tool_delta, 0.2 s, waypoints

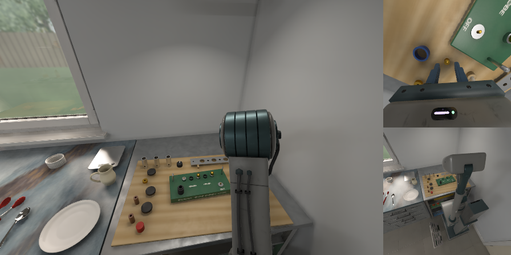R 243 585 497, 0 100 1, -71 -1 70, 36. Base. Camera 1539, 0 48 88, 100 0 0

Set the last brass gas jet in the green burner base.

R500500512500500500500
